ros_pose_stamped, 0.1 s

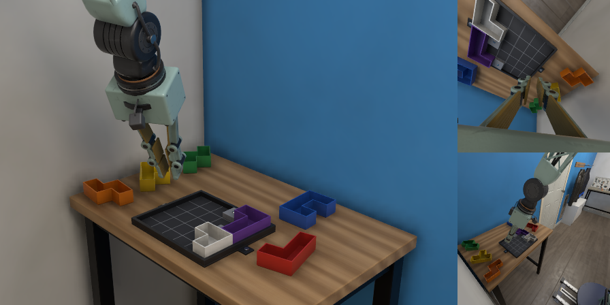R 827 403 114, 38 21 -90, -48 88 0, 19. Camera 127 -513 607, 64 67 -37, 72 -69 0
pose: {position: {x: 0.8266, y: 0.4027, z: 0.1136}, orientation: {x: -0.241, y: 0.945, z: 0.056, w: 0.216}}
gripper: {position: 0.0190}

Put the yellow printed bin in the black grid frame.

pose: {position: {x: 0.8384, y: 0.4607, z: 0.1096}, orientation: {x: -0.312, y: 0.929, z: 0.067, w: 0.187}}
